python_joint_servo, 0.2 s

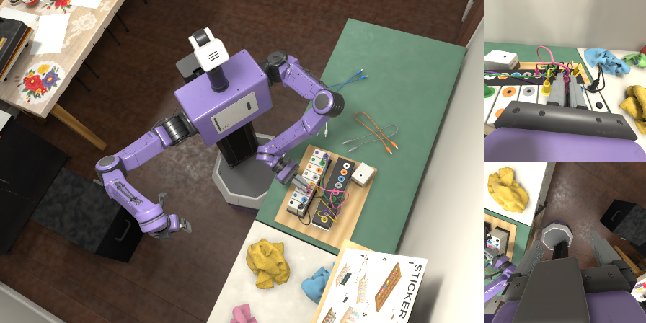R joints 154 66 52 91 -7 -147 101, 441 -419 1209, 0 0 -100, -36 -93 0, 94. L joints 107 12 53 122 -100 -130 4, 497 82 961, 90 30 -31, 32 -95 -1, 11. Torso joints 749. Base. Camera 901 -167 2490, -39 6 -92, 51 84 -17
right.servo_j([2.694, 1.159, 0.906, 1.586, -0.131, -2.560, 1.763])
right.gripper.move(0.094)
left.servo_j([1.860, 0.209, 0.916, 2.124, -1.749, -2.273, 0.065])
left.gripper.move(0.011)
torso.move(0.749)
base.move(0.000, 0.000, 0.000)

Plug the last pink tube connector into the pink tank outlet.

left.servo_j([1.845, 0.203, 0.903, 2.110, -1.770, -2.261, 0.066])
left.gripper.move(0.001)
